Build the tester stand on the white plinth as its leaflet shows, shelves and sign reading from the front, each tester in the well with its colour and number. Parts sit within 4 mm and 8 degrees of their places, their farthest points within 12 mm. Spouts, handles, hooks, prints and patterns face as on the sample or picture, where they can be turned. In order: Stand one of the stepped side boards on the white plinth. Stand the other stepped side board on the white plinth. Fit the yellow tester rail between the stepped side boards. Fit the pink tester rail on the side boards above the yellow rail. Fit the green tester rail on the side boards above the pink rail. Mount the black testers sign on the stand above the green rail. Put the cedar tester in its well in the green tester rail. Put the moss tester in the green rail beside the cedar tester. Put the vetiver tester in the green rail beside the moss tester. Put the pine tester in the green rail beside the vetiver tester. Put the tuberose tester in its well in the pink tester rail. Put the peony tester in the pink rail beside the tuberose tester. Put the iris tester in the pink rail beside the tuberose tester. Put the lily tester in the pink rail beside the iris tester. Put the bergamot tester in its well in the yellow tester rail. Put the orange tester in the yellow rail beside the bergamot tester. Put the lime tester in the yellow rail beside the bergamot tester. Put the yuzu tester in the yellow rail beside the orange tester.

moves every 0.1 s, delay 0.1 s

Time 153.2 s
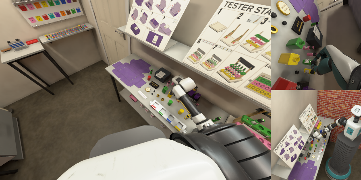C555 R589648370548585522461499592006t515530624i516560625m506544568r490540560l479541554e592613260 E486555

R471469475499500500500m500500497r500501498l500501498
R472479475498500502500
R476486478498500502500m500500497r499501499l500501498
R482491482498500502500
R487493488
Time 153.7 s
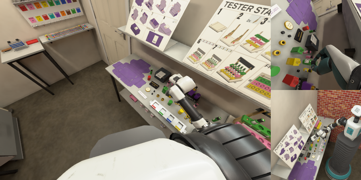C555 R576634358548585521461499592006t515530624i516560625m506544564r490541557l478542552e591614256 E486555

R491496493499499501500m500501499r500501499
hold
R498499500499500500500
hold
hold
